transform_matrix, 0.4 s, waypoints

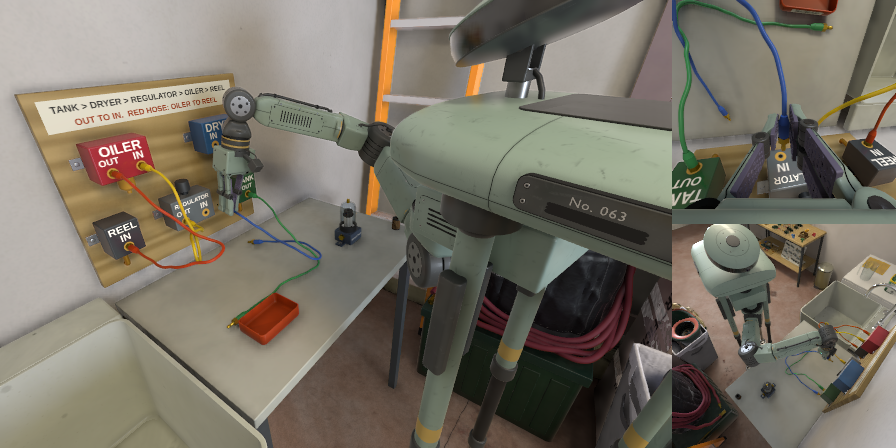R 685 243 217, 5 23 -97, -33 92 20, 13. Base. Camera -76 476 577, 70 -52 -49, -60 -80 -1
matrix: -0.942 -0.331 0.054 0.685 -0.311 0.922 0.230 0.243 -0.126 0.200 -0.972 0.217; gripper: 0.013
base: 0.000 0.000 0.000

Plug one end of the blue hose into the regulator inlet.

matrix: -0.947 -0.313 0.078 0.724 -0.295 0.938 0.180 0.261 -0.129 0.147 -0.981 0.180; gripper: 0.001
base: -0.001 0.000 0.000
